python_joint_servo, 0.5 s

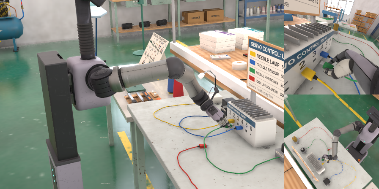R joints 105 23 39 83 65 73 0, 611 -225 54, 57 -8 -82, -13 -99 0, 6, tips 13 26 104, 13 52 105, 6 38 53, -8 36 47. Torso joints 779. Base. Camera -332 -1651 820, 33 88 -34, 93 -37 -6
arm.servo_j([1.825, 0.403, 0.672, 1.450, 1.129, 1.278, 0.001])
arm.gripper.move(0.006)
arm.move_thumb(0.013, 0.026, 0.104)
arm.move_index(0.013, 0.052, 0.105)
arm.move_middle(0.006, 0.038, 0.053)
arm.move_ring(-0.008, 0.036, 0.047)
torso.move(0.779)
base.move(0.000, 0.000, 0.000)

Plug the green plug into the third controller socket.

arm.servo_j([1.812, 0.392, 0.676, 1.412, 1.133, 1.265, -0.018])
arm.gripper.move(0.000)
arm.move_thumb(0.014, 0.032, 0.103)
arm.move_index(0.014, 0.045, 0.104)
arm.move_middle(0.006, 0.037, 0.053)
